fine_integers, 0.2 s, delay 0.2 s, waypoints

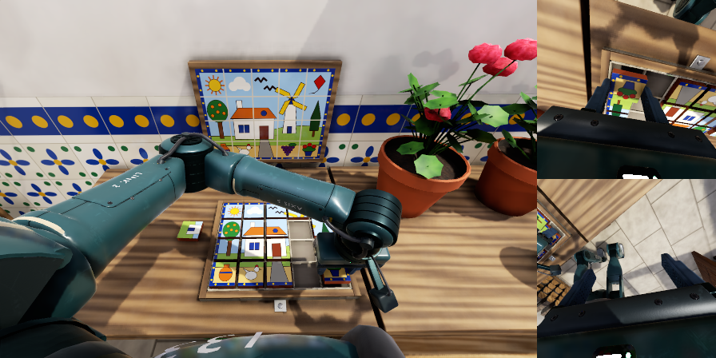R 303 -286 1081, 0 0 -100, 0 -100 0, 110. L 372 -11 852, 17 7 -98, -38 93 0, 51. Base. Head 22 41. Camera 107 31 1296, 70 28 -66, 37 -93 0
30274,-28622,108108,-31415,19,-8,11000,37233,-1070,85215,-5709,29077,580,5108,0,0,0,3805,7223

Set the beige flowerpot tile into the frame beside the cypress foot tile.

30269,-28591,108125,-31414,18,-10,11000,37258,-1328,85035,-5701,29085,521,4409,15,26,-7,3801,7221
